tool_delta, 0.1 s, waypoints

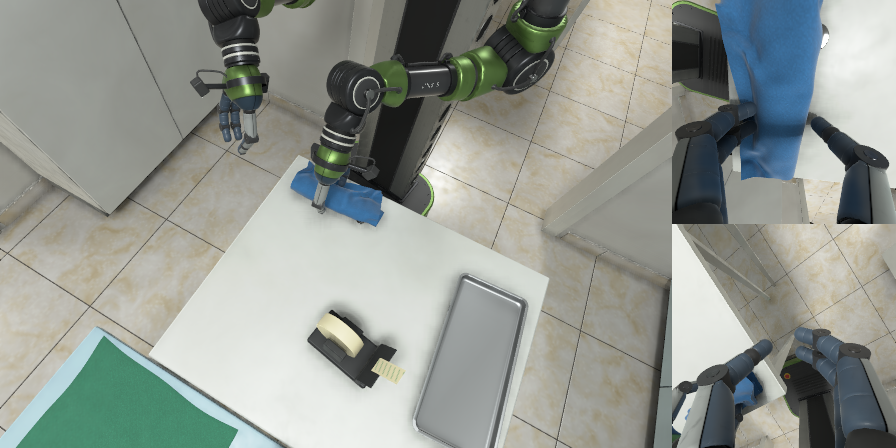R -154 567 460, -21 94 -27, -55 12 83, 24, tips 0 -21 146, 12 20 147, -12 20 146. L 30 646 396, 0 100 0, -41 0 -91, 60, tips 0 39 146, 12 -38 146, -12 -38 147. Base. Camera 669, 6 89 45, 100 -7 0

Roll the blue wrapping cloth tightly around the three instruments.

R500500500500500500499t500500500i500500500m500500500 L500500508500500500499t500500500i500499500m500501501 B499500500
